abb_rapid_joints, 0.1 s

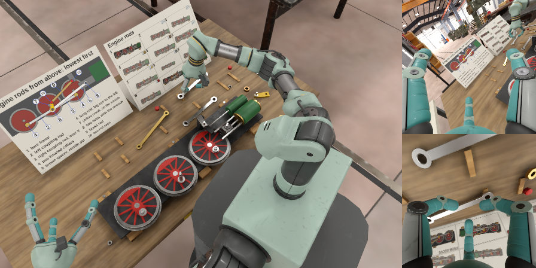R joints 57 49 -50 81 -147 109 134, 569 -382 49, 15 8 -99, 82 54 17, 42, tips 0 -29 133, 25 14 133, -25 14 133. L joints 19 32 35 123 -115 99 -144, 459 307 318, 68 -73 -7, -74 -68 -1, 142, tips 0 82 147, 71 -41 147, -71 -41 147. Torso joints 368. Base. Camera 21 327 1071, 31 -44 -84, -82 -57 0
T_ROB_R: MoveAbsJ [57.1,49.5,-49.9,80.9,-147.0,109.1,133.9], vmax, fine, tool0;
T_ROB_R: g_MoveTo 42.2;
T_ROB_R: Set_thumb [0.0,-29.3,132.7];
T_ROB_R: Set_index [25.3,14.4,132.8];
T_ROB_R: Set_middle [-25.1,14.3,132.9];
T_ROB_L: MoveAbsJ [19.2,32.1,35.0,122.9,-115.2,99.1,-144.3], vmax, fine, tool0;
T_ROB_L: g_MoveTo 142.1;
T_ROB_L: Set_thumb [0.0,82.0,146.6];
T_ROB_L: Set_index [71.1,-41.0,146.5];
T_ROB_L: Set_middle [-71.1,-41.0,146.5];
Set_torso [367.9];
Set_base [0.0,0.0,0.0];

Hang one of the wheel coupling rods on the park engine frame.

T_ROB_R: MoveAbsJ [61.0,46.2,-51.2,69.1,-150.1,113.4,151.4], vmax, fine, tool0;
T_ROB_R: g_MoveTo 41.8;
T_ROB_R: Set_thumb [0.0,-29.2,132.7];
T_ROB_R: Set_index [25.4,14.1,132.7];
T_ROB_R: Set_middle [-25.2,14.3,132.9];
T_ROB_L: MoveAbsJ [19.3,32.2,35.0,122.9,-115.2,99.1,-144.1], vmax, fine, tool0;
Set_torso [367.1];
Set_base [-0.1,0.0,0.0];
